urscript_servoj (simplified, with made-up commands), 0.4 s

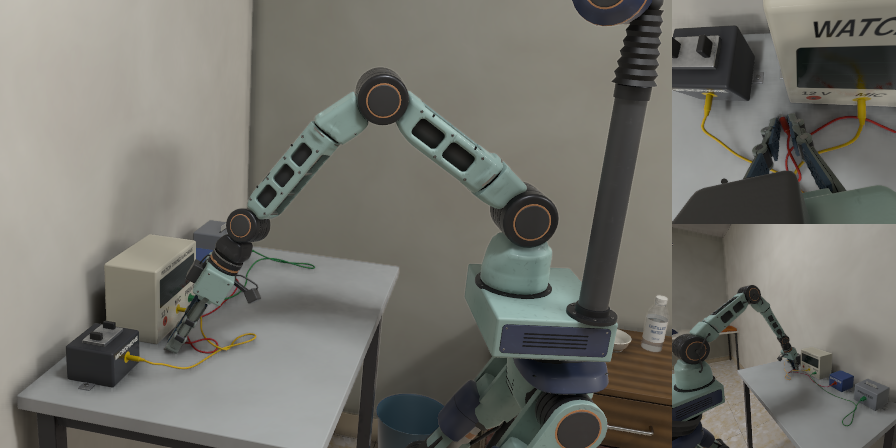R joints -3 49 -4 95 29 8 -30, 692 9 24, 49 3 -87, 6 -100 0, 17. Torso joints 344. Base. Camera 451 1368 727, -4 -95 -31, -100 3 6
servoj([-0.0521, 0.8502, -0.0674, 1.6642, 0.5128, 0.1380, -0.5261])
rq_move(223)
set_torso([0.344])
set_base([0.000, 0.000, 0.0000])

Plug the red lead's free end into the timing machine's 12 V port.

servoj([-0.0276, 0.8479, -0.0434, 1.6722, 0.5023, 0.1380, -0.5464])
set_base([0.000, 0.000, -0.0001])
